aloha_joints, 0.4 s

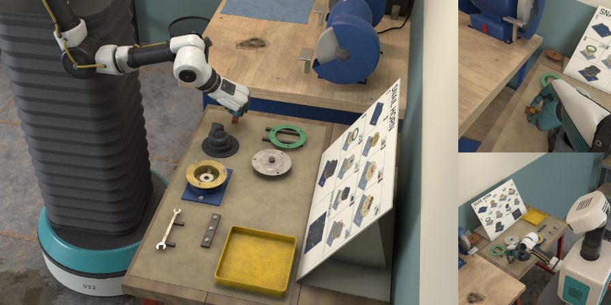R joints 11 2 96 18 -68 8, 515 -179 44, 1 34 -94, 100 -3 0, 5, tips 15 31 124, 16 59 126, 7 44 66, -9 41 58, -21 40 53. Torso joints 450. Base. Camera 726 -1465 1010, -14 75 -65, 98 18 0
[0.191, 0.038, 1.667, 0.310, -1.183, 0.140, 0.05, 0.015, 0.031, 0.124, 0.016, 0.059, 0.126, 0.007, 0.044, 0.066, -0.009, 0.041, 0.058, -0.021, 0.040, 0.053, 0.450, 0.000, 0.000, 0.000]

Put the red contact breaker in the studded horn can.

[0.193, 0.039, 1.674, 0.311, -1.194, 0.143, 0.00, 0.016, 0.038, 0.122, 0.017, 0.053, 0.124, 0.007, 0.045, 0.065, -0.010, 0.042, 0.057, -0.021, 0.041, 0.052, 0.450, 0.000, 0.000, 0.000]
